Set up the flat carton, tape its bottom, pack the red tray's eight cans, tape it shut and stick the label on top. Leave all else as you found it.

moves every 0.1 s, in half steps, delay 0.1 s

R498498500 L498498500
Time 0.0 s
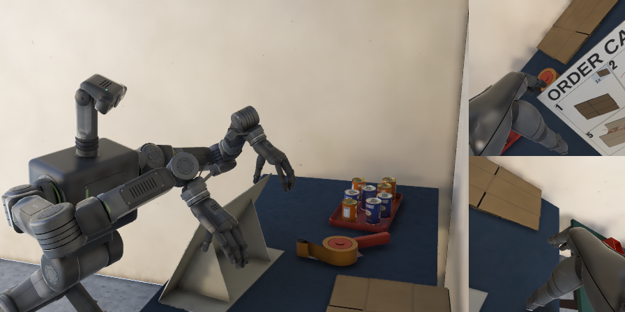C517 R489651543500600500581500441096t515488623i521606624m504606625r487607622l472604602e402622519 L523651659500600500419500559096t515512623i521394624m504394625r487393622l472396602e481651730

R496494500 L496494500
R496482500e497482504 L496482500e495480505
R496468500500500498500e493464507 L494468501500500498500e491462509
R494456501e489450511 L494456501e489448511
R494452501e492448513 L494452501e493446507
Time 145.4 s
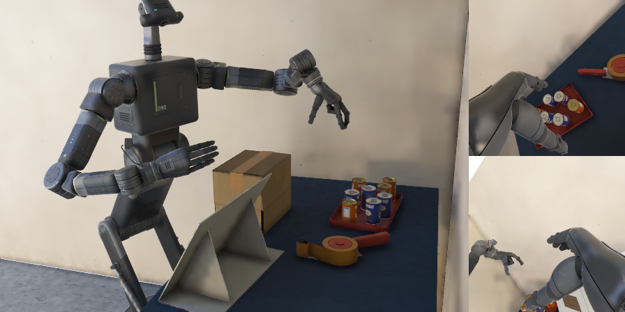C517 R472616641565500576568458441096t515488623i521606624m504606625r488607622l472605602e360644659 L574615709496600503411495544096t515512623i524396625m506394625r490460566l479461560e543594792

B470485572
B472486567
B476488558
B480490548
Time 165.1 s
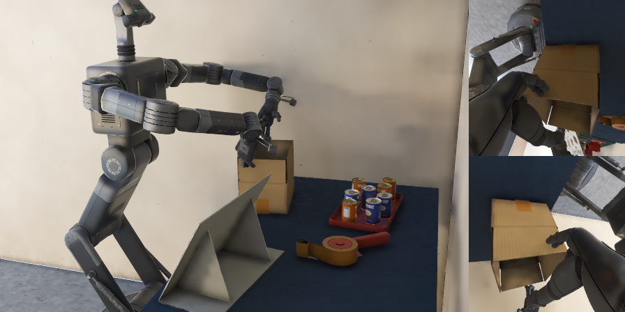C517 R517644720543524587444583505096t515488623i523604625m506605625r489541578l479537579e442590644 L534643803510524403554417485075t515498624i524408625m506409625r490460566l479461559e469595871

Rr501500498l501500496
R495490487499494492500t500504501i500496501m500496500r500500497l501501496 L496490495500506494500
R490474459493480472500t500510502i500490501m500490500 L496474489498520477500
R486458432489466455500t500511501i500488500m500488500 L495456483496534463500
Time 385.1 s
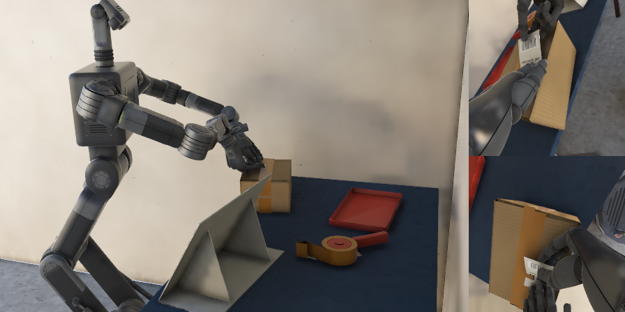C517 R511665754560545566494585447007t515534624i524556626m504556624r490543557l478541551e465616664 L500680794503600494452506588031t555396574i527357597m504345600r482355597l460377585e422610848

Ri499511498m501506501r500500504l500500504 Lm500505506
Ri499504499m501504501r500500502l500500502
Ri500496501m502503500r500500502l500500502
R500496490i500494501m502503500
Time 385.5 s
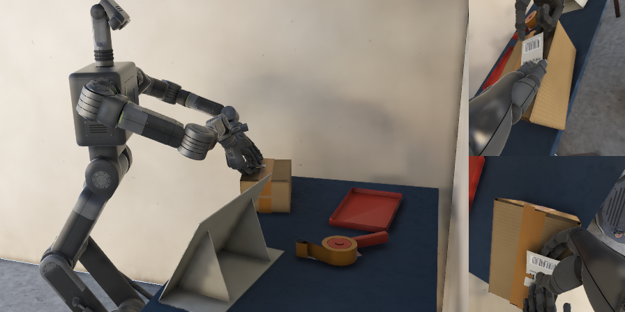C517 R511665755560545566494585447027t515528624i523573624m505567625r490541562l478540557e465616664 L500680794503600494452506588030t555396574i527357597m504345600r482355597l460377585e422610848

R497494478r500500502 Lm500506506
R495492468i500497500r500500502l501500501
R495490462m499500500 Lm499508508
R493480454m499497500 L496496498i499501501m498509510
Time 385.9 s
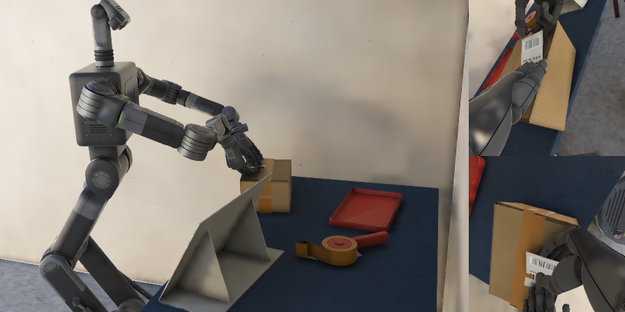C517 R511665752560545566494585447026t515527624i523567625m507569625r490541564l478540558e465616661 L500680794503600494452506588031t555396574i527357596m506344599r483355597l460377585e423610848

R493466444r500499501l500499501 L496486492i500500501m498509509
R490448430 L496478484m498509509
R490434420 L493474476i500499500m499508508
R490428420502500500500 L493484470m500507506
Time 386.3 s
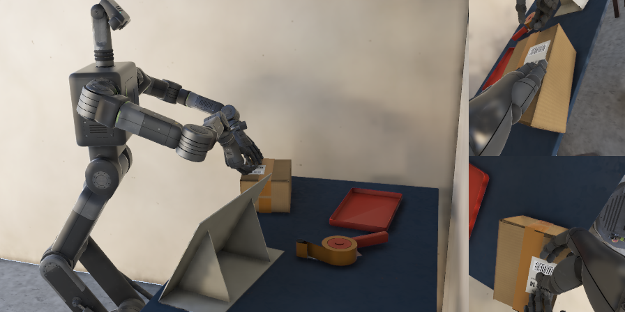C517 R510659741561545566494585447024t515527624i524566625m506567625r490540566l478539560e465613650 L500678792502600495452505588028t555396574i527357597m503350605r483355597l460377585e423610848

R490432430504500500500 L493504470m501501501
R491438444506500500500 L495518472m501493494
R493444452506500500500 L495520472
R495450458506500500500 L495506468m503493494
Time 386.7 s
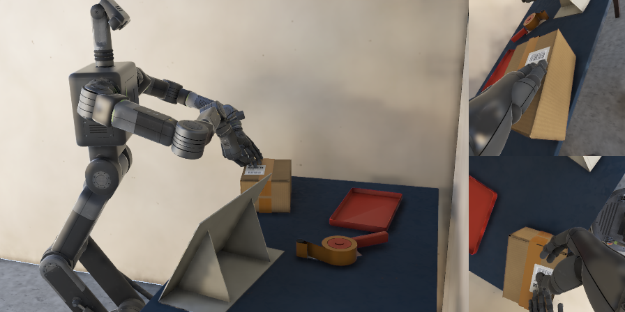C517 R508646727561543567494586449024t515527624i524566625m506566625r490540566l478539560e463606635 L499677787502600496452505587027t555396574i527356597m502353608r483355597l460377585e424610847

R497458462506500498500 L495480464m503497497
R497466472506500498500 L495474462m503498497
R498472480506500500500 L495492468502500500500m500499498
R496480490504500500500 L493516474m499498498
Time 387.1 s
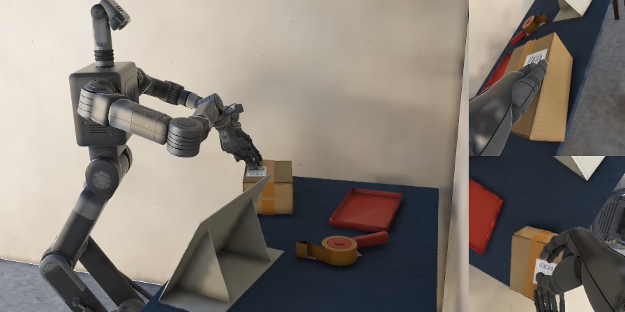C517 R508637720561540568495588453024t515527624i524566625m506566625r490540566l478539560e460602627 L499676781502600496452505588030t555396574i527356597m505347603r483355597l460377585e426611846

R496486494 L496526480m499499498
R498490496502500500500 L498520486m500498497
hold
Lm500502503
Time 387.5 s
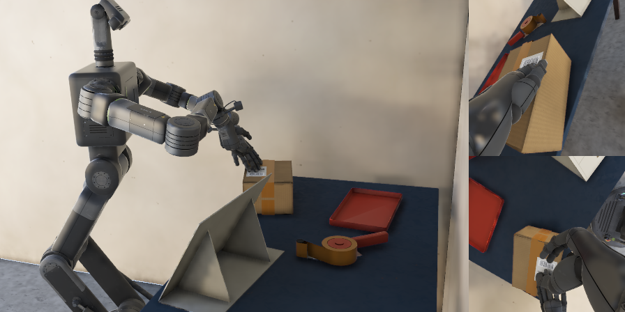C517 R507634719561539569495589454024t515527624i524566625m506566625r490540566l478539560e460601625 L499680777502600496452505587031t555396574i527356597m504345600r483355597l460377585e427613845

Lm501503504
hold
L498504496m501502502
Lm501502502
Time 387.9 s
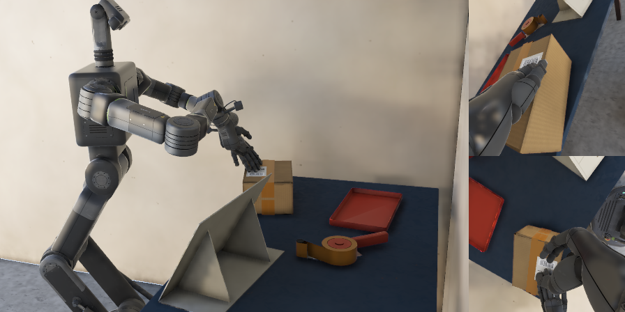C517 R507634719561539569495589455024t515527624i524566625m506566625r490540566l478539560e459601625 L498680777503600495452506587031t555396574i527356597m504345600r483355597l460377585e427613845

R496486494t500494500i500506500m500506500 L498478504m501503503e504482506
R492464490502500498500t500489500i500512500m500511500 L496432518m502504504
R486446488504500498500t500486500i500514500m500514500 L495394536
R476440491504500500500i500510500 L487380550m500499500
